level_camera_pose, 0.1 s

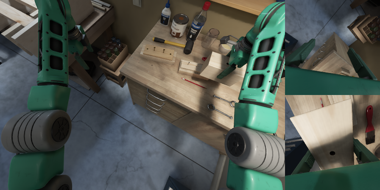R 396 459 322, 0 100 0, 42 0 91, 89. L -283 459 389, 0 100 0, 1 0 100, 104. Base. Camera 630, 0 93 37, 100 0 0
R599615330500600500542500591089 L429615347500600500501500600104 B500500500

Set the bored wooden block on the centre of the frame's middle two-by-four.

R586611334500600500538500593079
